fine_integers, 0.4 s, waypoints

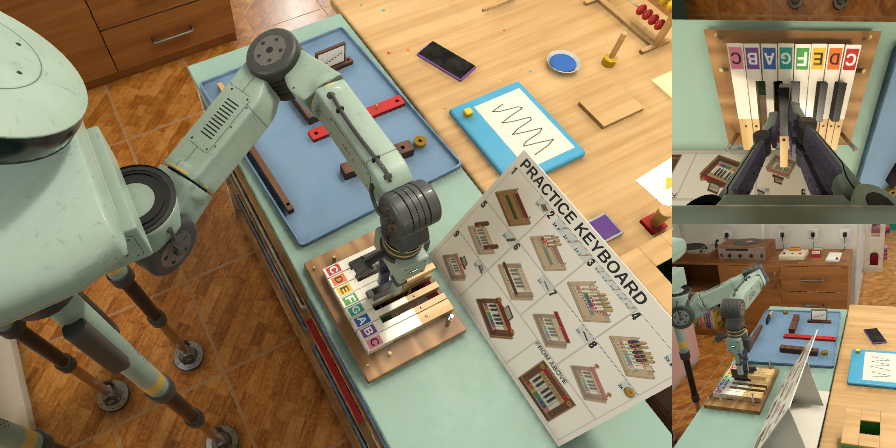R 574 -224 109, -1 1 -100, 0 100 1, 11. Base. Camera 293 -545 1012, 23 45 -86, 89 -46 0
57433,-22394,10867,32,-31362,-135,1115,0,0,0

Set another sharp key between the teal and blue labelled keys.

57538,-23344,9158,-38,-31358,63,37,-10,-2,1
